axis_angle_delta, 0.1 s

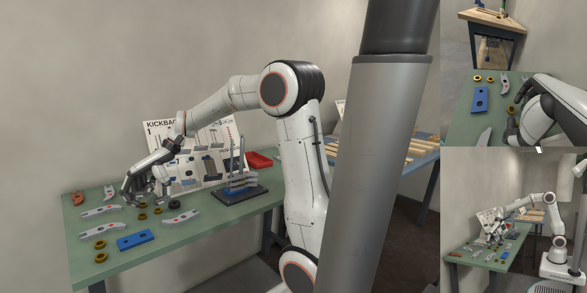R 524 198 37, -30 11 -95, 49 87 -5, 22, tips 24 36 154, 24 97 156, 9 62 106, -14 57 94, -31 56 84. Base. Camera -155 380 451, 79 -53 -30, -55 -84 2

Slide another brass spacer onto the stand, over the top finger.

position: 0.5 1.5 -2.1; rotation: -0.59 -0.63 0.51 0.1; gripper: 2.3; thumb: 0.0 -0.1 0.0; index: 0.1 -0.1 0.0; middle: 0.0 0.0 0.0; ring: 0.0 0.0 0.0; little: 0.0 0.0 0.0
base: 0.0 0.0 0.0
